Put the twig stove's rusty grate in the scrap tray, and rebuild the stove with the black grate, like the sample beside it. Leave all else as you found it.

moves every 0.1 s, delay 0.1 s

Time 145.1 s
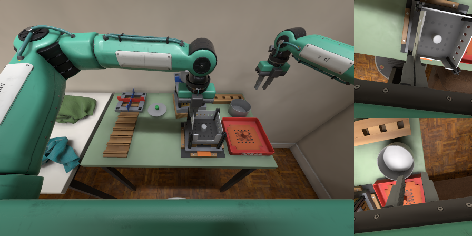C550 R603598381500600500600500499030e640545295 L513590330500600499600500498001e421534332 E500550

hold
hold
hold
hold
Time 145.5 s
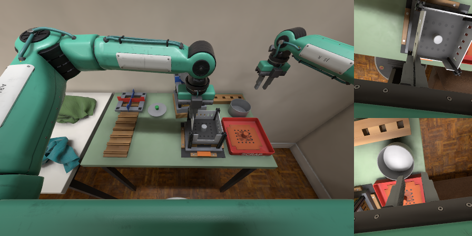C550 R603598381500600500600500499030e640545295 L513592330500600499600500498001e421534332 E500550

hold
L498499499
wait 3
L499502499
L498504500
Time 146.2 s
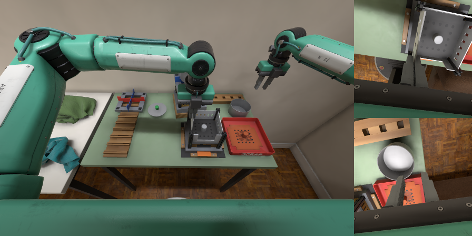C550 R603598381500600500600500499030e640545295 L513592330500600499600500498001e421534332 E500550

L498506500
L499506499
L499508499
L499509499
